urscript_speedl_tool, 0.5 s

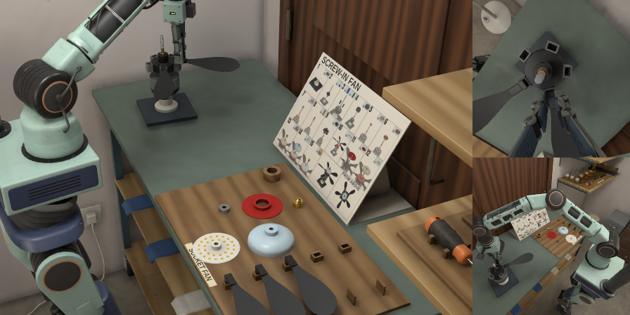R -174 922 1980, 0 100 1, 22 -1 98, 15. Base. Camera 1122, 0 54 84, 100 1 0

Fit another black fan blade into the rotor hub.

speedl(in_tool([0.000, 0.000, 0.000, 0.00, 0.00, 0.00]), a=5)
rq_move(197)
set_base([0.000, 0.000, 0.000])
